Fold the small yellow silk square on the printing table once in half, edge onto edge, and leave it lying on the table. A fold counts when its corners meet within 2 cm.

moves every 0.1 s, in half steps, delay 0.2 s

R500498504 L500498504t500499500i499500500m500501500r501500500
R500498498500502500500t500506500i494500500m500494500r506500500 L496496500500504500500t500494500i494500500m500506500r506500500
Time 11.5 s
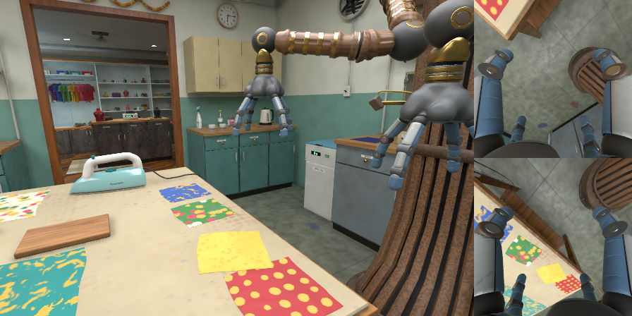C514 R521528468500600500547500412195t500390679i609500679m500609679r391500679e623463448 L596541376500600500453500588195t500610679i610500679m500390679r390500679e697478354

R499498490500506500500t500512500i489500500m500489500r511500500 L490494499500512500500t500488500i488500500m500512500r512500500
R495498478500512500500t500511500i489500500m500489500r511500500 L479490495500522498500t500489500i488500500m500512500r512500500
R494496468500516500500t500509500i489500500m500489500r511500500 L469488492500532498500t500491500i489500500m500511500r511500500
R491494461500518500500t500506500i489500500m500489500r511500500 L461486491500540498500t500494500i489500500m500511500r511500500e447462466
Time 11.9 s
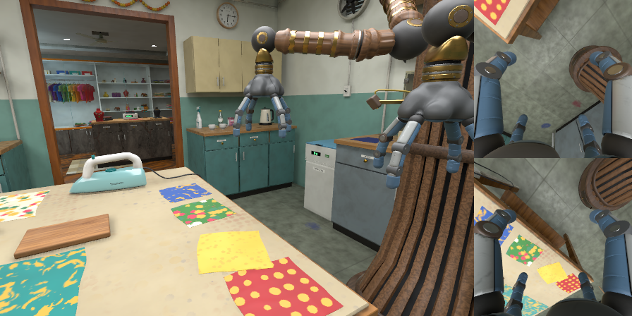C514 R521528467500600500543500410182t500399679i601500679m500601679r399500679e623463448 L594541376500600500459500591182t500601679i601500679m500399679r399500679e696477353

R489494457498520500500t500505500i489500500m500489500r511500500 L456484489500544500500t500495500i489500500m500511500r511500500e443456465
R488494455498522500500t500505500i489500500m500489500r511500500 L454482488500544500500t500495500i489500500m500511500r511500500e442456469
R490494455500522500500t500507500i489500500m500489500r511500500 L456480489500544498500t500493500i489500500m500511500r511500500e442456475
R491494457500522502500t500508500i489500500m500489500r511500500 L456480489500546498500t500492500i489500500m500511500r511500500e443458479
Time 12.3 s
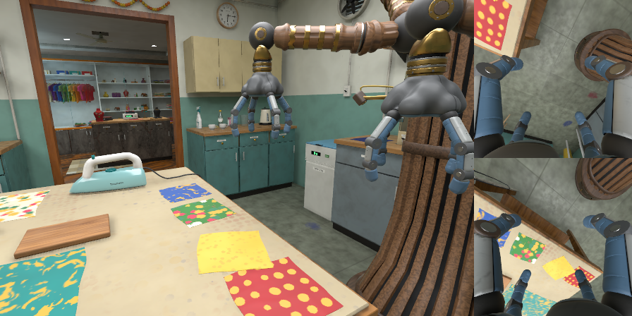C514 R518527457500600500529500404161t500407679i588500679m500588679r412500679e622458444 L584538372502600500490500599160t500592679i588500679m500412679r412500679e685469346

R491494457500522502500t500508500i489500500m500489500r511500500 L456482489500546500500t500491500i489500500m500511500r512500500e445458481
R493494457500522500500t500508500i489500500m500489500r511500500 L456484489500544500500t500491500i488500500m500512500r512500500e446458485
R491492457498522500500t500509500i489500500m500489500r511500500 L456482489500544498500t500491500i488500500m500512500r512500500
R491494457498522500500t500509500i488500500m500488500r512500500 L456482489502544498500t500491500i488500500m500512500r512500500
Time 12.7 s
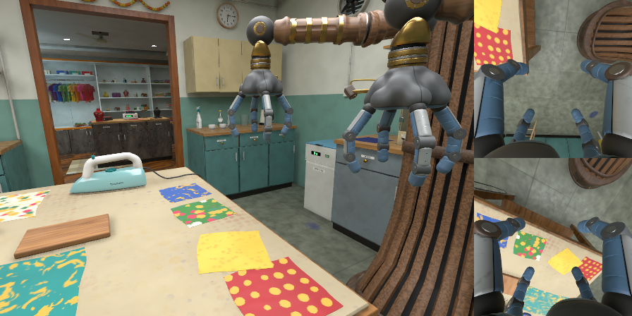C514 R516526446500600501512501401139t500417679i575500679m500575679r425500679e621453441 L574534370504600499526500597138t500583679i575500679m500425679r426500679e673459341

R488494455498522500500t500509500i488500500m500488500r512500500 L454482490502544500500t500491500i488500500m500512500r512500500
R490494455500522500500t500509500i488500500m500488500r512500500e478470489 L454482490500544500500t500491500i488500500m500512500r512500500
R493494457500522500500t500511500i487500500m500487500r513500500 L456482489498544498500t500489500i488500500m500512500r512500500
R491494457498522502500t500512500i487500500m500487500r513500500 L456482489500546498500t500488500i487500500m500513500r513500500e448458502
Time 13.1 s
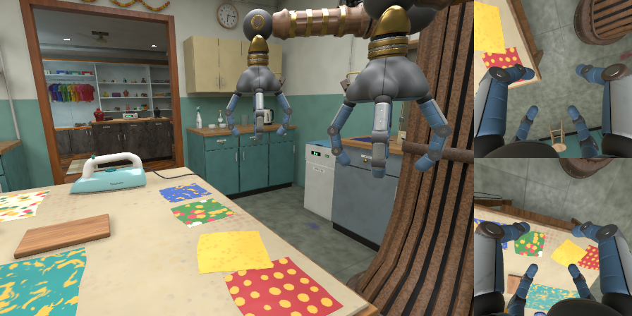C514 R513525435500600500494500400114t500428679i562500679m500562679r438500679e618447438 L564531366505600498557499582113t500571679i561500679m500439679r440500679e662451339

R491492457498522502500t500512500i493500500m500493500r507500500 L456482489500546500500t500488500i494500500m500506500r506500500e450460504
R491492457500520500500t500513500i494500500m500494500r506500500 L458482489500544500500t500487500i494500500m500506500r506500500e453464508
R491494457500520500500t500513500i496500500m500496500r504500500 L456482489500544498500t500487500
R490494455498522500500t500504499i493500498m500493498r507500498 L456482489500544498500t500496499i492500498m500508498r508500498
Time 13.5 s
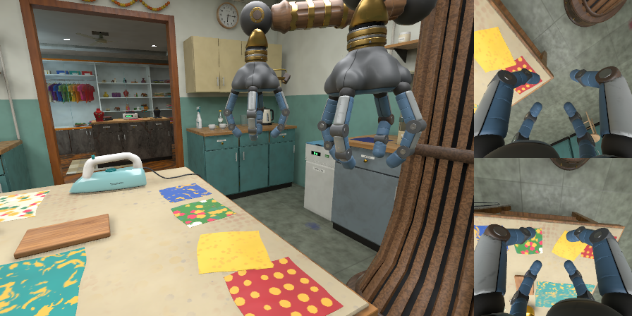C514 R511524425500600500477500403088t500442679i549500679m500549679r451500679e615442436 L554527363505600496582498557086t500557679i549500679m500451679r452500679e651442339

R488494455498522500500t500512496i480500493m500480493r520500493 L456482489500544500500t500489496i480500493m500520493r520500493
R489492457498522500500t500502499i499500499m500499499r501500499 L456482489500546500500t500497499i498500499m500502499r502500499
R493492457498522502500t500509498i492500498m500492498r508500498 L456480489500546498500t500498501i505500502m500495502r494500502
R493494457500522502500t500498502i510500504m500510504r490500504 L456482489498544498500e451468526
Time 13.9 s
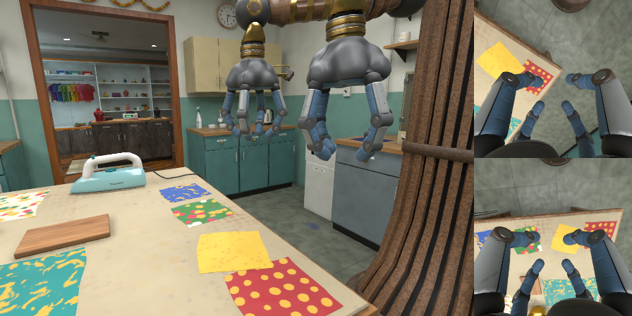C514 R508523414500600500461500408063t500454677i537500676m500537676r463500676e610437435 L543524360505600495597496525062t500545677i536500676m500464676r464500676e642435341

R491494457500522500500 L456482489498544500500i506500502m500494502e453470526
R491492459498520500500i508500502m500508502r492500502 L459482491500542500500e455478530
R492494465498518500500 L465484492500538498500e460482531
R495496474498514500500 L475488495500528500500e465488527
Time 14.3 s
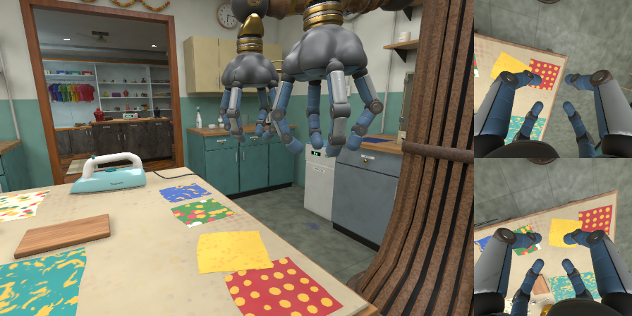C514 R505522403500600501445501416069t500455679i543500679m500543679r457500679e605433435 L533520357505600493599495490071t500546679i545500679m500455679r455500679e633429346

R498494486498508500500 L486492498500518500500
R501494494498504500500 L494494501
L500494502498502502500
hold
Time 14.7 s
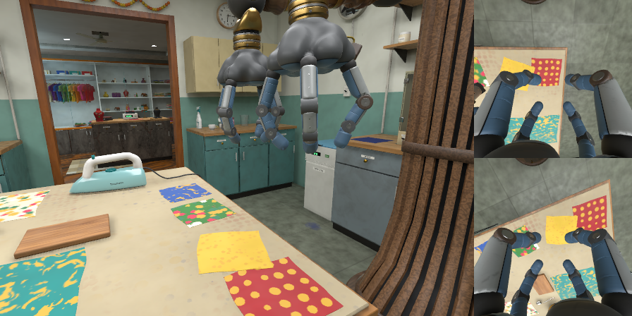C514 R504521398500600500438500422072t500454679i546500679m500546679r454500679e600430436 L528519355505600493595493471072t500546679i545500679m500455679r454500679e627425350

hold
hold
hold
hold
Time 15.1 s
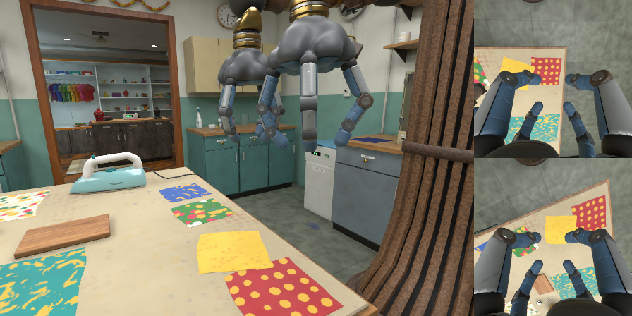C514 R504521397500600500437500422072t500454679i546500679m500546679r454500679e600430436 L528518355504600492595494471072t500546679i545500679m500455679r454500679e627425349

R503498508 L503496508
hold
hold
R503496506
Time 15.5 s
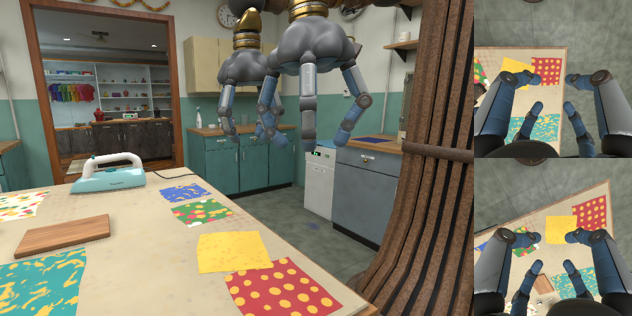C514 R504522398500600500437500422072t500454679i546500679m500546679r454500679e600430436 L528518355504600492595494471072t500546679i545500679m500455679r454500679e627425349

hold
R502498504
R502504504 L502504504
R502512504e483508506 L502512504e488514514
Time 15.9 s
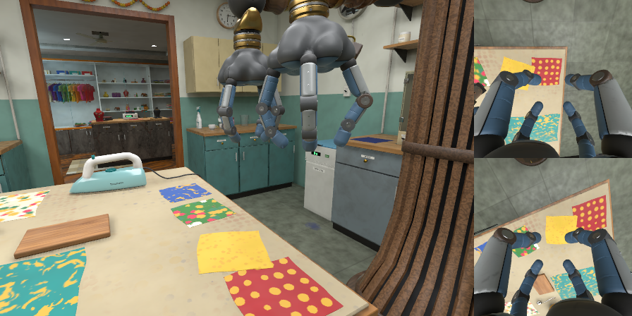C514 R504521398500600500437500422072t500454679i546500679m500546679r454500679e601430436 L528518355504600492595494471072t500546679i545500679m500455679r454500679e627425349

R500522504e483522506 L502522504e487526512
R500532504e483534506 L502532504e489536511
R502540504e483540508 L500540502e490544513
R502548504e481546512 L500548504e488548516
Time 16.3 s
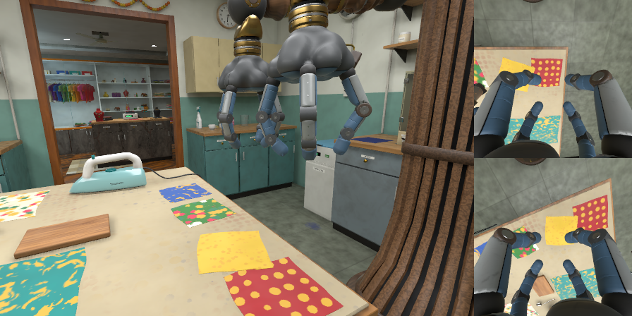C514 R504526398500600500437500422072t500454679i546500679m500546679r454500679e600433436 L528523355504600492595494471072t500546679i545500679m500455679r454500679e627428349

R503550506e479546513 L502550504e488548516
R503544506e481542510 L502542504e490544513
R502536504e483538508 L502536504e489542511
R502536504e483538508 L502536504e489542511
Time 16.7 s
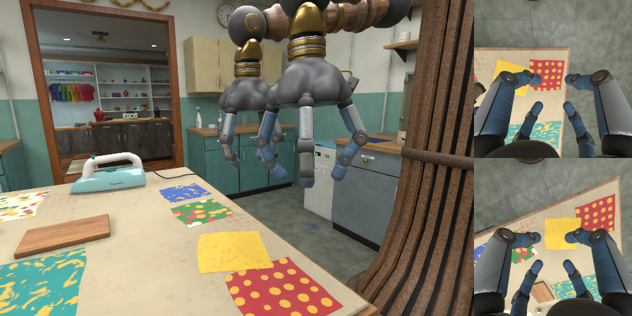C514 R504537398500600500437500422072t500454679i546500679m500546679r454500679e600443437 L528534355504600492595494471072t500546679i545500679m500455679r454500679e627438350

R502538504e483540508 L502538504e489544511
R502540504e483542508 L502540504e489544511
R500540504e483542508 L502540502e489544511
R500540504e483542508 L502538502e489544511
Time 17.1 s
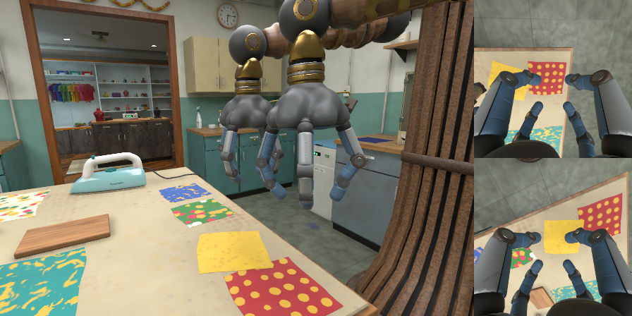C514 R504546398500600500437500422072t500454679i546500679m500546679r454500679e600452436 L528543355504600492595494471072t500546679i545500679m500455679r454500679e627448350

R502542504e483542510 L502540504e490546513
R502538504e483538508 L502538504e490542513
R502534504e483536508 L502536504e489540511
R502536504e483538508 L502536504e489540511
